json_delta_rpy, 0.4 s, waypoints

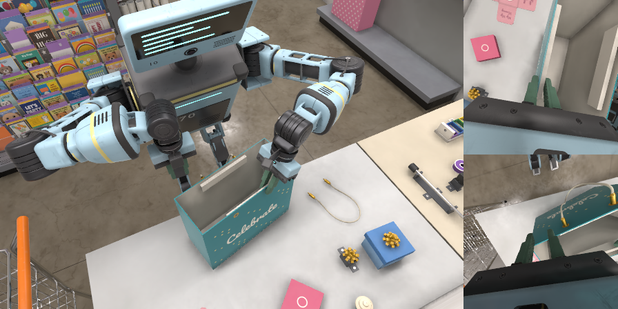R 389 -139 326, 0 0 -100, 1 100 0, 28. L 508 73 266, 10 -38 -92, -97 -25 0, 13. Base. Camera 918 -173 1043, -57 21 -79, 41 91 -5

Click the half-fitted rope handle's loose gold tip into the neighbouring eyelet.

{"right": {"position": {"x": 0.0, "y": 0.1, "z": 0.0}, "rotation": {"roll": -0.3, "pitch": 0.0, "yaw": -0.2}}, "left": {"position": {"x": 0.3, "y": -0.1, "z": 0.0}, "rotation": {"roll": 0.1, "pitch": 0.0, "yaw": 0.0}, "grip": 0.00}, "base": {"forward": -0.1, "left": -0.3, "turn_left": 0.0}}
